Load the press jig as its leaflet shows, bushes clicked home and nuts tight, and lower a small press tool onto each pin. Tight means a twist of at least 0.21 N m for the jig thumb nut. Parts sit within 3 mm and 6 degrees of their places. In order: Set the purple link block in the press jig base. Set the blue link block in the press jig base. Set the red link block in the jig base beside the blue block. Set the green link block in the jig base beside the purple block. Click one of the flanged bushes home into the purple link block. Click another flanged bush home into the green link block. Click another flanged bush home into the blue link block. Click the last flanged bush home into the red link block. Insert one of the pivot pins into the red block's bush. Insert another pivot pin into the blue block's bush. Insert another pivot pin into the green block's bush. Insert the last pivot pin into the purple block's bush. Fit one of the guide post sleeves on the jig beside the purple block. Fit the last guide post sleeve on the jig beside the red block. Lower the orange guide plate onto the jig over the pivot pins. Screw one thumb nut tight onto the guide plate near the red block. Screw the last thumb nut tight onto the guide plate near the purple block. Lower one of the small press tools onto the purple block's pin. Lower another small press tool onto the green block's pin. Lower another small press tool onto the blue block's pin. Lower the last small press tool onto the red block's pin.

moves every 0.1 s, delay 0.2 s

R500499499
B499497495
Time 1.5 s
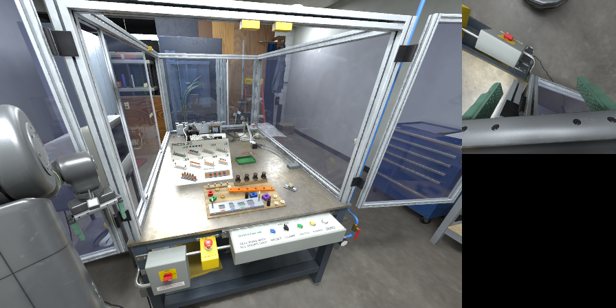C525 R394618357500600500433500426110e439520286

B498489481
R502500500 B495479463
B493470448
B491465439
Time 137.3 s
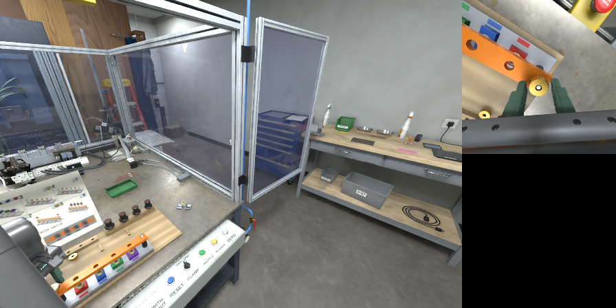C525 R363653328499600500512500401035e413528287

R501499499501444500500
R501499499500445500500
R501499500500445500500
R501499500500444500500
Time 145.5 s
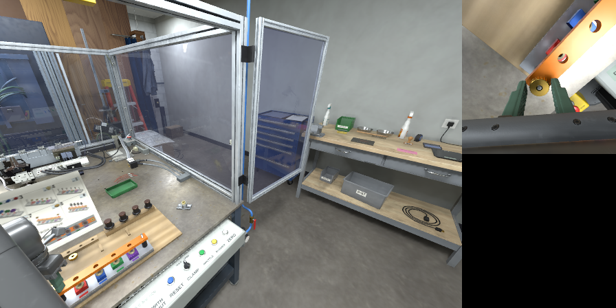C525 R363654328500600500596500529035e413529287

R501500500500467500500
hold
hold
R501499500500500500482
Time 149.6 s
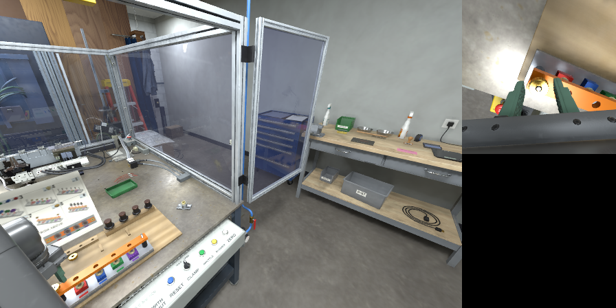C525 R363654328501600500525500597042e413529287

hold
hold
hold
R501499500500477500500
R501499500500454500500
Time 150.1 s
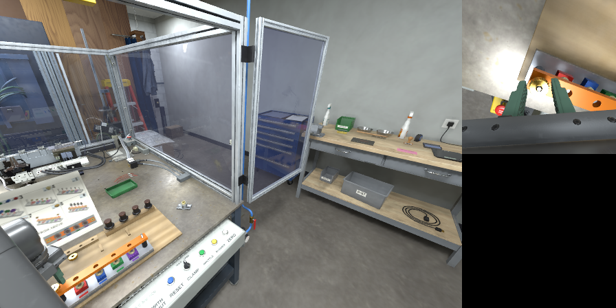C525 R363654328501600500525499597035e412529287

R501499500500445500500
R501499499500445500500
R501499499500445500500
R501499500500444500500
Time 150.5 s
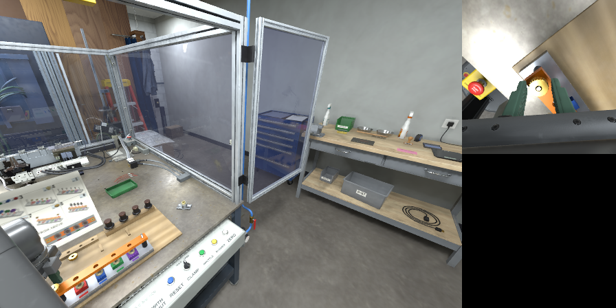C525 R363654328500600501454499589035e413529287

R501500500500444500500
R501500500500445500500
R501499500500445499500
R501499500500444499500
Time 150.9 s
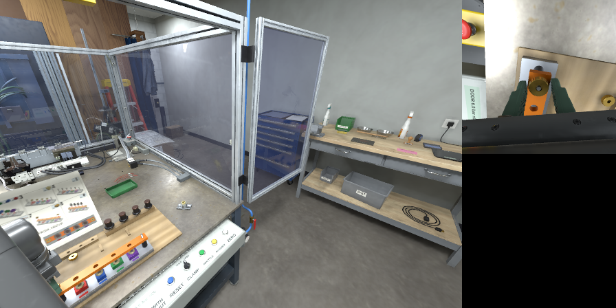C525 R363654328500600501404499526035e413528287

R501499499500444500500
R501500499500444500500
R501499500500445500500
R500499500500445500500
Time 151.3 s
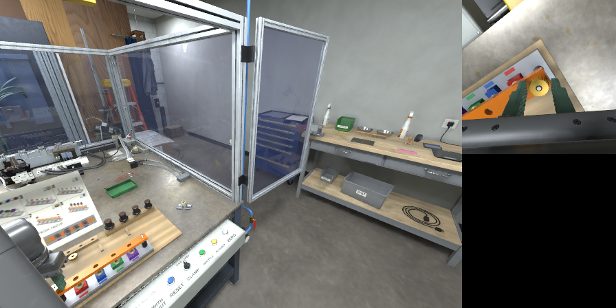C525 R363654328500600501415500447035e413528287

R501499500500444500500
R501500499500444500500
R501500499500445500500
R501499499500445500500
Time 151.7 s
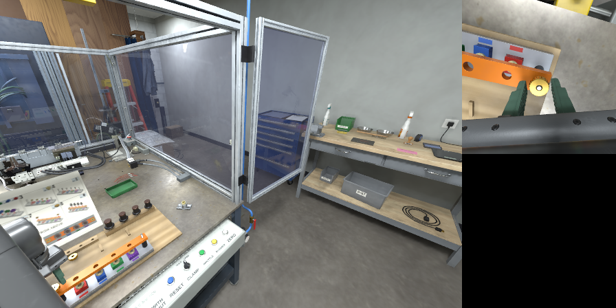C525 R363654328499600500481500402035e413528287

R501499500500444500500
R501499500501444500500
R501499500501444500500
R501499499500445500500
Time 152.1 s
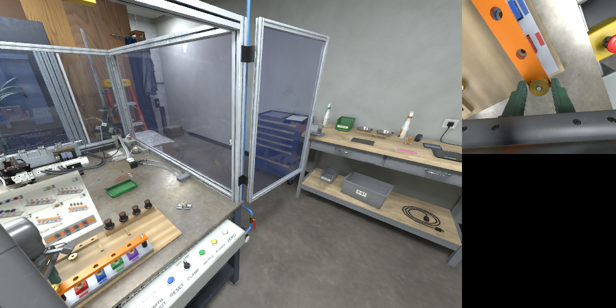C525 R363654328499600500559500419035e413528287

R501500500500445500500
R501500500500444500500
R501499499500444500500
R501499499500445500500
